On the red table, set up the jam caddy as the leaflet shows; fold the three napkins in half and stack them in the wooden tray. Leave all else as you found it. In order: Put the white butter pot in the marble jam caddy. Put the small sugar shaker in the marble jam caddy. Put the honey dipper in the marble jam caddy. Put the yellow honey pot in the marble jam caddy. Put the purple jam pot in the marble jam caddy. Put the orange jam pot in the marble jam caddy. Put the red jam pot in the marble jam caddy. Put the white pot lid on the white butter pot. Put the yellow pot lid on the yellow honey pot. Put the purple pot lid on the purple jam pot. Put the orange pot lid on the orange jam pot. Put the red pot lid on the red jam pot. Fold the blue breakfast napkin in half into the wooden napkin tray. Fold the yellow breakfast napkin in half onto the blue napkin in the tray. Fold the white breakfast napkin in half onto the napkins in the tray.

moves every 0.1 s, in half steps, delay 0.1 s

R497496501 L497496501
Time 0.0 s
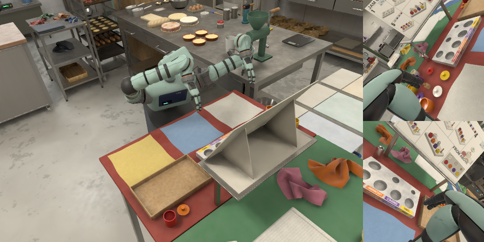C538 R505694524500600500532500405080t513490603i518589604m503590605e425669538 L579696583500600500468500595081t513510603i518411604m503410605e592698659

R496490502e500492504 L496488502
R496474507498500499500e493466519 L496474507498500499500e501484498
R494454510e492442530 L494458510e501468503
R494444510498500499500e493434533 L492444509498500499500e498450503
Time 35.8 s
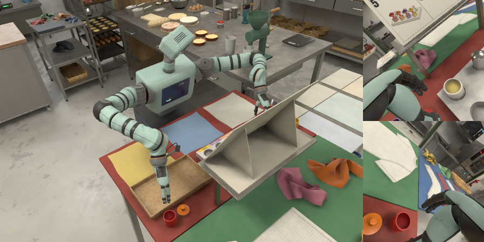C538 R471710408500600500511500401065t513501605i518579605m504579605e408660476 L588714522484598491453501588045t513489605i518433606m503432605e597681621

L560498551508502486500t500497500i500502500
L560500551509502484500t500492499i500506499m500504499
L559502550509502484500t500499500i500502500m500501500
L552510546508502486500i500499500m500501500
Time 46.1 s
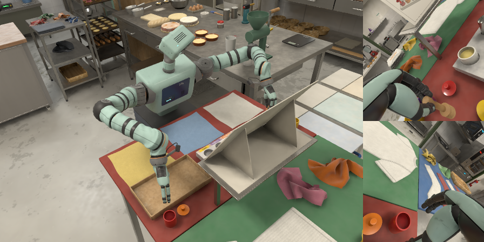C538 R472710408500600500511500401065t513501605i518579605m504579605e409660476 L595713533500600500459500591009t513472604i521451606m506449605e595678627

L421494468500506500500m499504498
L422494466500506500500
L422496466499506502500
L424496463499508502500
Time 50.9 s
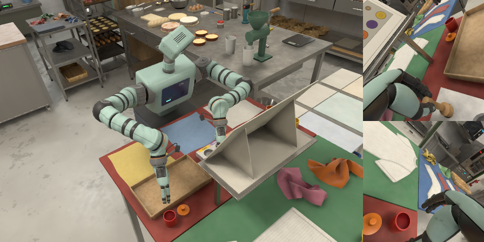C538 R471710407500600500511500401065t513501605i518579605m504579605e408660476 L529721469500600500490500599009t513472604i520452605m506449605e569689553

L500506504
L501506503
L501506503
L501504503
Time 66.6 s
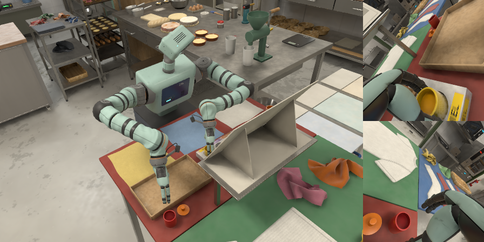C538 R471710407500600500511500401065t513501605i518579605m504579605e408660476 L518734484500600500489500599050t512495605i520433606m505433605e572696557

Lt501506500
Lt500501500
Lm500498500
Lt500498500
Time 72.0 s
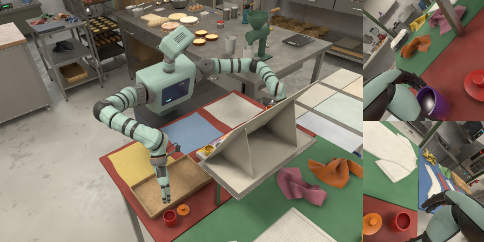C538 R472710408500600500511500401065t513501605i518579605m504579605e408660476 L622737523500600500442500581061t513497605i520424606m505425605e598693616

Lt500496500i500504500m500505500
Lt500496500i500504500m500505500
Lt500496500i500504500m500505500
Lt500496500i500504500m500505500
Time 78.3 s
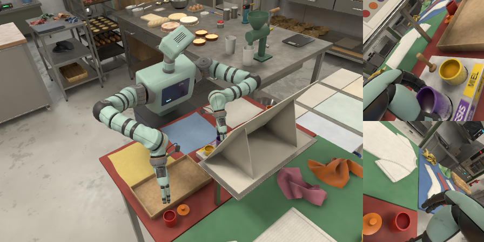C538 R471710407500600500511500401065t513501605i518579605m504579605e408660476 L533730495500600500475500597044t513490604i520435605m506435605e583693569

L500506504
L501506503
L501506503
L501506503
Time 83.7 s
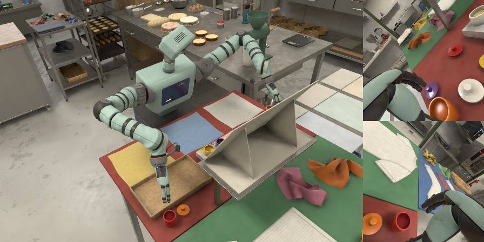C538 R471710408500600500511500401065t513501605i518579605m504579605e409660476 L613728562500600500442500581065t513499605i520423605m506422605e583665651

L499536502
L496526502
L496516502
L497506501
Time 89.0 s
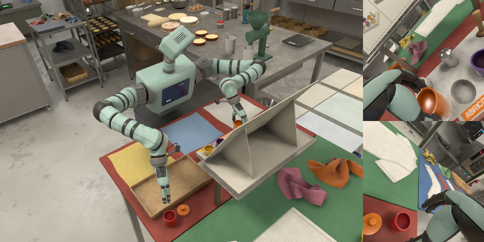C538 R471710407500600500511500401065t513501605i518579605m504579605e408660476 L556723513500600500438500578044t513492605i520437605m505436605e592684584

L469502470499500502500
L479506481
L489510491
L497512498
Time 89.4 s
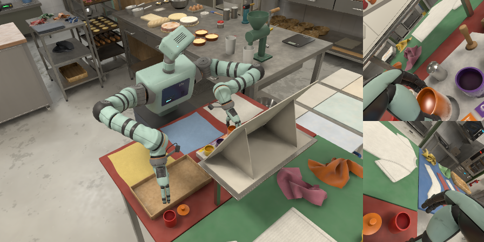C538 R471710407500600500511500401065t513501605i518579605m504579605e408660476 L549725506500600500437500578044t512492604i520437605m506436605e589685577

hold
hold
hold
L500496504500498500500
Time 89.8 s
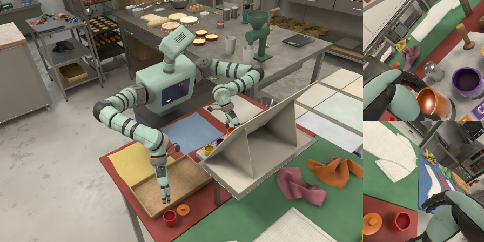C538 R471710407500600500511500401065t513501605i518579605m504579605e408660476 L549727506499600500437500578044t512492604i520437605m506436605e588686577

L500498504t502481498m499509498
L500502504
L500504504499500497500
L500506504
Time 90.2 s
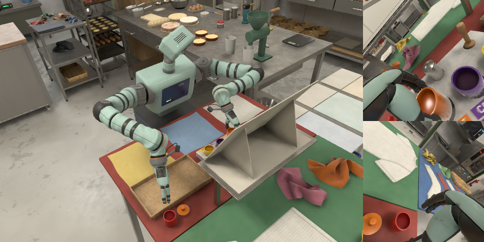C538 R471710407500600500511500401065t513501605i518579605m504579605e408660476 L549728506500600500437500577044t512492604i520437605m506436605e588686577

L500506504
L501506503
L501506503
L501508503
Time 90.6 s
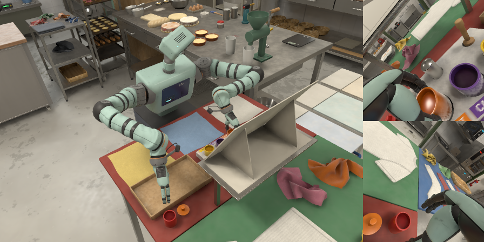C538 R471710407500600500511500401065t513501605i518579605m504579605e408660476 L549730506501600500437500577044t512492604i520437605m506436605e588687577

L499508502
L498506503
L500506504
L501506503
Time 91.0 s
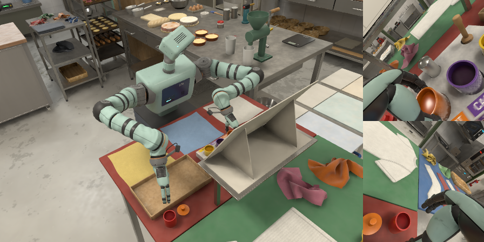C538 R471710407500600500511500401065t513501605i518579605m504579605e408660476 L549732506501600500437500577044t512492604i520437605m506436605e589689577

L499506502
L499506502
L501506503t503480498
hold
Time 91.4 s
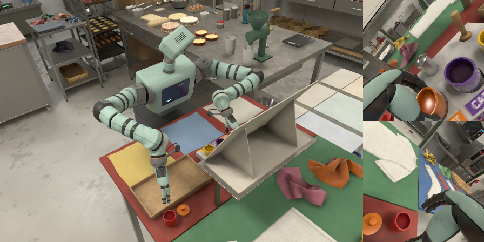C538 R471710407500600500511500401065t513501605i518579605m504579605e408660476 L549734506501600500437501577044t513492604i520437605m506436605e589690577

hold
hold
L501496503
hold
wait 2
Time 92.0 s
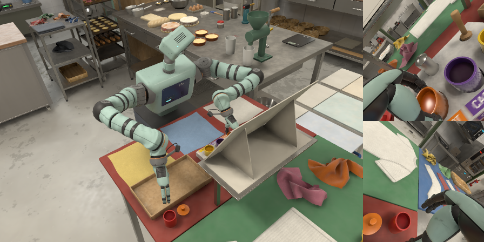C538 R471710407500600500511500401065t513501605i518579605m504579605e408660476 L549734506501600500437500577044t513492605i520437605m506436605e589690577

L499498502t501483498i498508499m500507498
Lt500493500i499504500m500503500
Lt500501500i501500500m500499500
Lt500501500i501499500m500499500
Lt500501500i500498500m500498500
Lt500502500i500498500m500498500
Lt500504500i500495500m500495500
Lt500508500i500488500m500489500
Lt500505500
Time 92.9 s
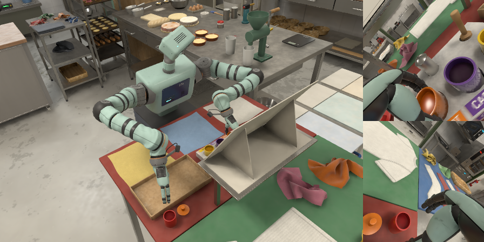C538 R471710407500600500511500401065t513501605i518579605m504579605e408660476 L549734506501600500437500577053t513497605i521432605m506431606e589690577

Lt500501500
hold
hold
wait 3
L501498505
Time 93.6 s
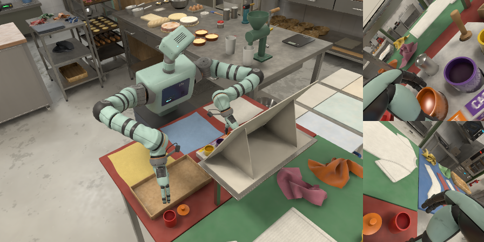C538 R471710407500600500511500401065t513501605i518579605m504579605e408660476 L549734506501600500437500577065t513499605i520422605m506423606e589690577

hold
L501496503
hold
hold
L498486503
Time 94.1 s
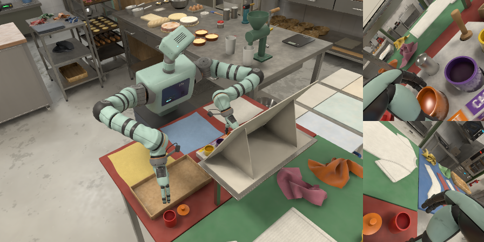C538 R471710407500600500511500401065t513501605i518579605m504579605e408660476 L549734506501600500437500577065t513499605i520422605m506423606e589690577

L498470503
L503454506
L510444515t500499500i500501500m500502500
L530456536502502501500t500498500m500501500
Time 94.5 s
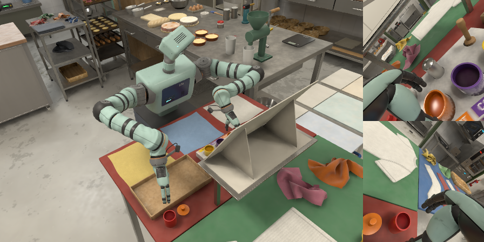C538 R471710407500600500511500401065t513501605i518579605m504579605e408660476 L550726508501600500437501577064t513499605i520423605m506423606e589684578

L550476557502504501500t500493500i499504500m500504499
L562490568500506500500t499497500m500503500
L564494569500506500500t500497500i500502500
L565498568502504501500t499500500
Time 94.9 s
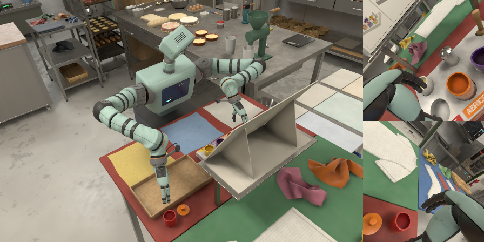C538 R471710408500600500511500401065t513501605i518579605m504579605e408660476 L563723521500600500440500580057t513495605i520426605m506427605e596683599

L565502563502504501500t500499500i500501500m500501500
L566506561500506500500t500493500i500504500m500504499
L568508562500506500500t500497500m500504500
L568510562500506500500t500496500i500505500m500505500
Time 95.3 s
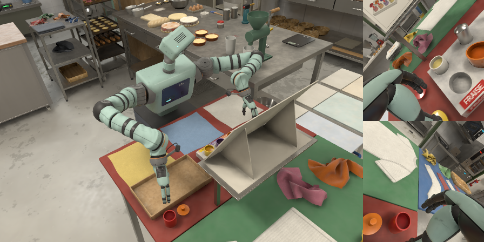C538 R471710408500600500511500401065t513501605i518579605m504579605e408660476 L578724535500600500444500583049t513491605i520429605m506430605e596681623

L568512562500506500500t500496500i500505500m500505500
L567514560500506500500i500505500m500505500
L565516556t500496500i500505500m500505500
L548528544501504498500t500496500i500504500
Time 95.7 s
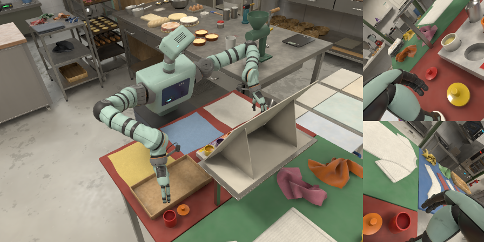C538 R471710408500600500511500401065t513501605i518579605m504579605e408660476 L593728548500600500447500585040t513487605i520435605m506436605e590674642

L530542529t500498500i500501500m500501500
L515544514t500492499i500504499m500504499
L504536505t500499500i500501500m500501500
L499528502m500499500
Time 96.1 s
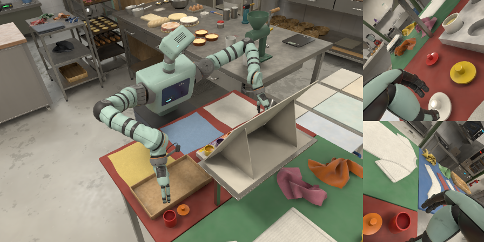C538 R472710408500600500511500401065t513501605i518579605m504579605e409661476 L598738551500600500448500586031t513482604i520438605m506439605e589674644

L496518502
L496508502500500500500t500501500m500499500
hold
hold
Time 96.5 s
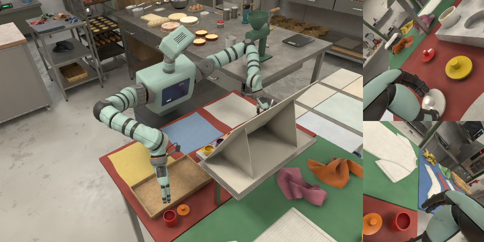C538 R472710408500600500511500401065t513501605i518579605m504579605e409660476 L598741552500600500448500586034t513484605i520438605m506437605e590676643

hold
hold
hold
L498496499
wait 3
Rt500499500i500501500
Rt500496500i501504500m500503500
Rt500492499i502506500m501507500
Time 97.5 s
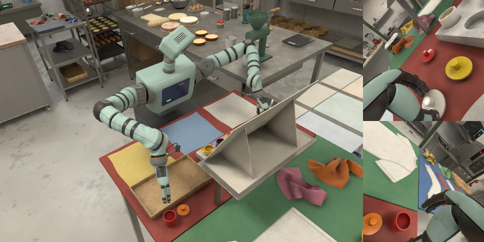C538 R472710408500600500511500401068t513499605i518581605m504579605e409660476 L598741551500600500448500586034t513484605i520438605m506437605e590676643

Rt500491499i502507499m502509500
Rt500493499i502506499m502508500
Rt500496499i501504499
hold
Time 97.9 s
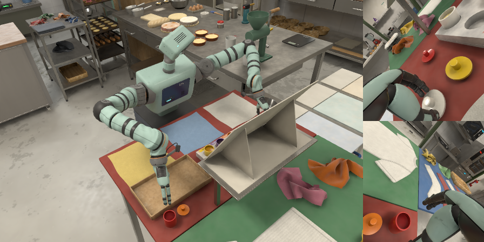C538 R472710408500600500511500401080t513490603i520589604m506589606e409660476 L598741551500600500448500586034t513484605i520438605m506437605e590676643

hold
R499504497t500501501i500498501m500499500
R499510490t500504502i500497501m500497500
R500518484t500507502i500499500m500499500
R500524479t500513502i500497501m500496500
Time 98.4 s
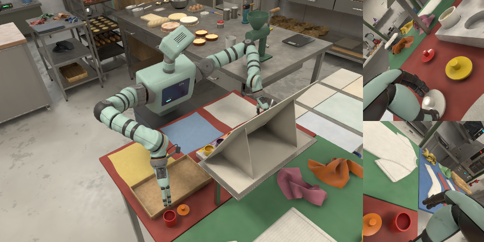C538 R472712406500600500511500401080t513492604i520587605m506588605e410662475 L598741551500600500448500586034t513484605i520438605m506437605e590676643

R501528475t500505500i500495500m500496500
R499532474t500503499i500494500m500493499
R501538478t500501499m500496500
R498540483i500496500m500495500
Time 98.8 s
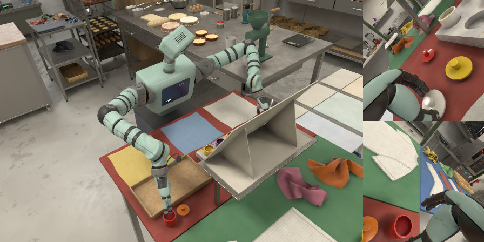C538 R472720400500600500511500401068t513500605i520581605m506582605e414666473 L598741551500600500448500586034t513484605i520438605m506437605e590676643

R499542490t500506500m500496500
R498544496t500511501i500494501m500494500
R498538499t500499500i500499500m500499500
R499532502
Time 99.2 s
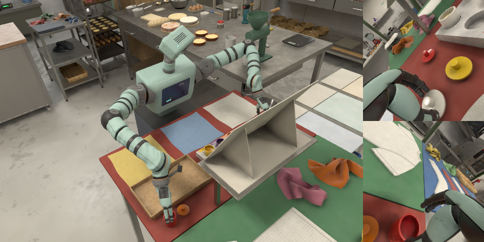C538 R472730398500600500511500401056t513507605i520576606m505577605e416671471 L598741551500600500448500586034t513484605i520438605m506437605e590676643

R498524503
R499516502
R499512502
R498508503
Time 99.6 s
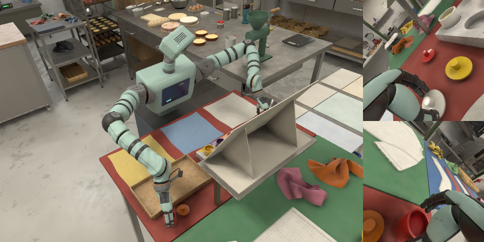C538 R472736398500600500511500401063t513501604i520577605m505578605e416673471 L598741551500600500448500586034t513484605i520438605m506437605e590676643

hold
hold
hold
Rt500505500i500496500m500495500
hold
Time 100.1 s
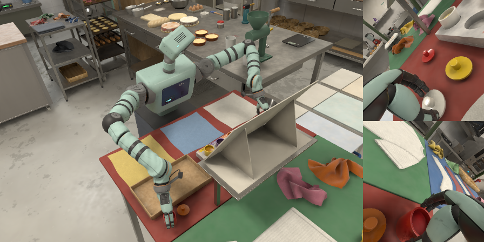C538 R472737398500600500511500401062t513502604i520577605m505577605e416673471 L598741551500600500448500586034t513484605i520438605m506437605e590676643

Rt500505500i500496500m500495500
Rt500505500i500495500m500495500
Rt500505500m500495500
Rt500505500i500495500m500495500
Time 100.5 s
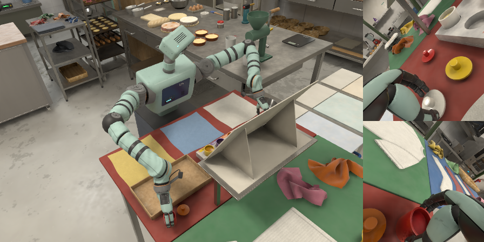C538 R472737398500600500511500401049t513508604i520571605m505570605e416673471 L598741551500600500448500586034t513484605i520438605m506437605e590676643

Rt499500500i500495500m500495500
Rt500499500i500495500m500495500
Rt500501500i500500499m500499500
R499498502t501509500i500498500m500498500
Rt501516499i499496500m500495499
Rt501520497i499492499m500492498
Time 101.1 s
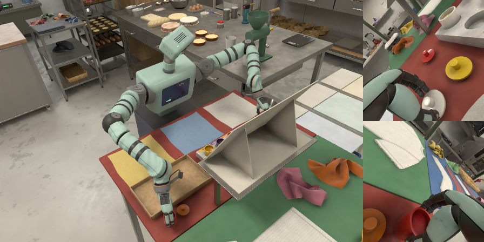C538 R472737398500600500511500401045t513509605i520567605m505567606e416673471 L598741551500600500448500586034t513484605i520438605m506437605e590676643

Rt501518497i499491499
Rt501519497i499490499m500490498
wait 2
R499482502
R499464502
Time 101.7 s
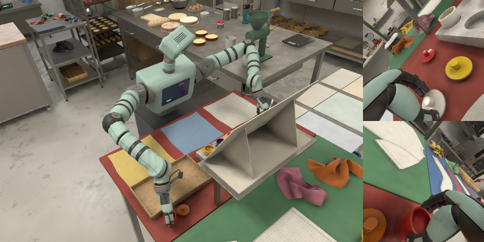C538 R472737398500600500511500401043t513511605i520566605m505566605e416673471 L598741551500600500448500586034t513484605i520438605m506437605e590676643

R498444503
R498434508
R504436530500496500500
R508444553500492500500
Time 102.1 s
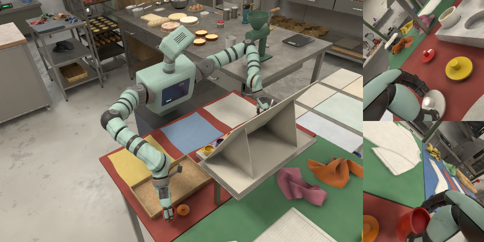C538 R472725399500600500511500401043t513511605i520566606m505566605e413667473 L598741551500600500448500586034t513484605i520438605m506437605e590676643

R511464573500490500500
R514484584502490501500
R515492590502488501500
R516494592502486501500 L499498502
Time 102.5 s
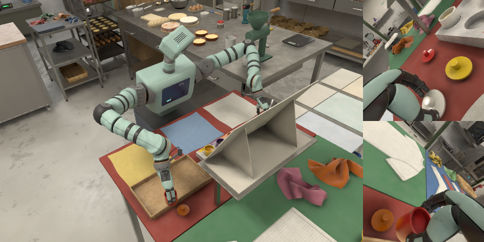C538 R475719415500600499519499402043t513511605i520566606m505566605e405663477 L598741551500600500448500586034t513484605i520438605m506437605e590676643

R514494591502486501500
R515494590502488501500
R517492591502488501500
R518492589503486499500e496488507
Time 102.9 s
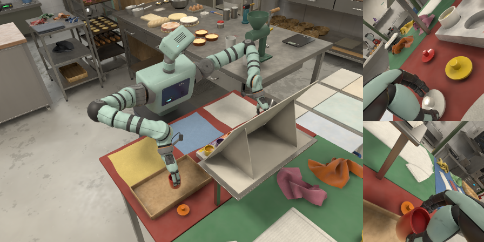C538 R479718435499600499528499404043t513511605i520566606m505566605e401660479 L598741551500600500448500586034t513484605i520438605m506437605e590676643

R522494589503486499500e504484505
R528496588500486500500
R534496585502486501500
R541494581502484501500
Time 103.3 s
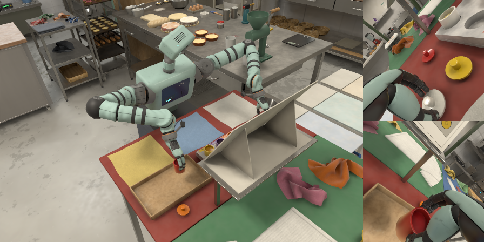C538 R485717454500600499538499408043t513511605i520566606m505566605e403657480 L598741551500600500448500586034t513484605i520438605m506437605e590676643

R548494576503480499500
R553496572503478499500
R558498568500478500500
R561498566500480500500
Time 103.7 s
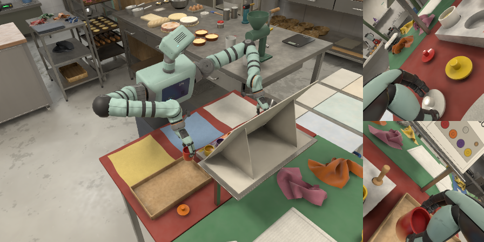C538 R496717470499600500552500414043t513511605i520566606m505566605e414655478 L598741551500600500448500586034t513484605i520438605m506437605e590676643

R562496564501480498500
R564496560501478498500e572492500
R564498560501478498500e571488504
R563496559501480498500e571498504
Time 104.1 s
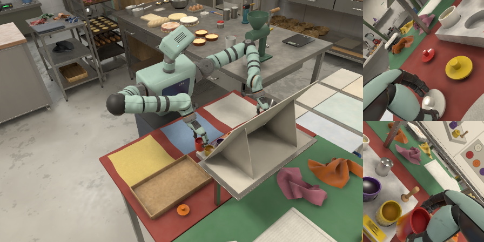C538 R511717484499600499565500424043t513511605i520566606m505566605e430652478 L598741551500600500448500586034t513484605i520438605m506437605e590676643

R564496558501480498500e572502507
R566498557501478498500
R567496555501478498500
R568496554501480498500
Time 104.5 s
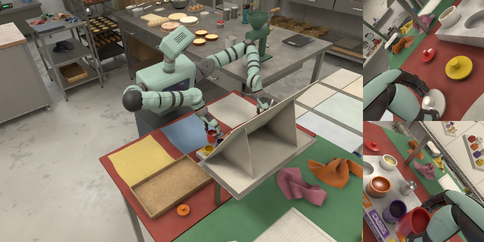C538 R526717497499600500576500435043t513511605i520566606m505566605e446652480 L598741551500600500448500586034t513484605i520438605m506437605e590676643

R570498550501480498500
R572498547501480498500
R575496541501482498500
R576496540499482497500
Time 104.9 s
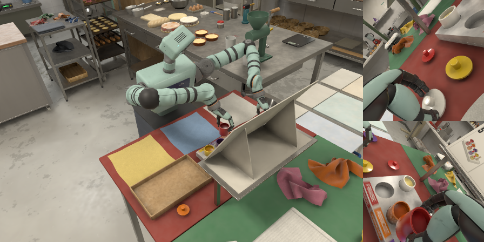C538 R543718508499600500585501447043t513511605i520566606m505566605e462654485 L598741551500600500448500586034t513484605i520438605m506437605e590676643

R577498538499482497500t500519497
R574500536501484498500
R560510528499486497500
R542520520499490497500
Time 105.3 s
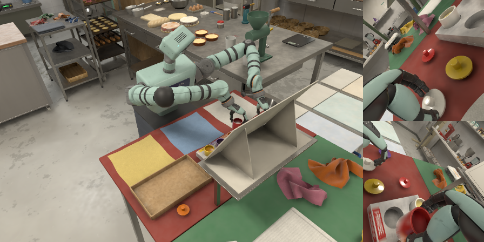C538 R560719516498600500591501459043t512511605i520566606m505567606e475659493 L598741551500600500448500586034t513484605i520438605m506437605e590676643

R518528508
R503530499499498497500
R498522496
R497516498
